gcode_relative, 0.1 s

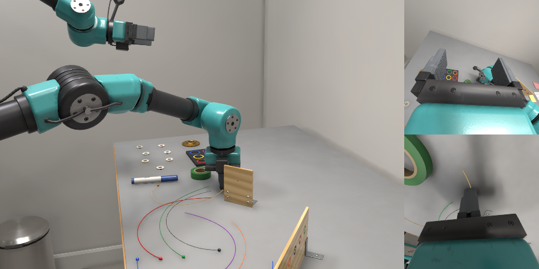R 802 85 14, 4 9 -100, 95 -31 1, 0. L 636 302 411, 99 -2 -15, 1 -98 20, 93. Camera 543 -926 479, 19 94 -29, 98 -20 -3

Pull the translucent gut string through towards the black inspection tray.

T1 G91 G1 X-0.4 Y-2.2 Z8.9 A0.6 B0.0 C-1.0 S0.0
T2 G91 G1 X2.1 Y-4.3 Z-5.6 A2.2 B1.1 C-0.7 S88.6
